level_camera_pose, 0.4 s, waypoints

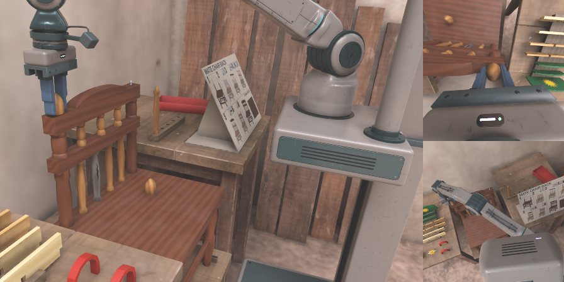R -311 236 714, -1 100 0, -16 -1 -99, 31. Base. Camera 1255, 3 38 93, 100 -8 0
R422559428499600500484499401031 B500500500

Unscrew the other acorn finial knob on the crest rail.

R422559428500600500572500431026
